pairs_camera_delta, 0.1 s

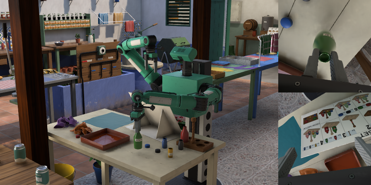R 85 -164 2553, 4 96 26, 50 21 -84, 110. L -7 225 2155, 2 97 24, -36 23 -90, 21. Base. Camera 887, -1 -97 -24

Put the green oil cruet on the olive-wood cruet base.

R: position x=+0 y=+0 z=+1 rotation rx=+0.0 ry=+0.0 rz=+0.0 | L: position x=+10 y=-36 z=-9 rotation rx=+0.0 ry=-3.4 rz=-0.9 grip=-21 | base forward=+0 left=+0 turn_left=+0.0
